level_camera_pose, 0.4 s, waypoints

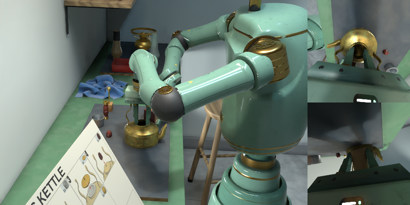R 15 632 1296, -32 55 -77, 93 1 -37, 40. L -19 595 1217, 0 100 -1, -99 0 12, 28. Base. Camera 681, 1 39 92, 100 -4 0
R504658574468555423593501463040 L495649554500600499401500512028 B500500500

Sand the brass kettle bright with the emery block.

R504657574468554422593501463030 L495649555500600499401500511039
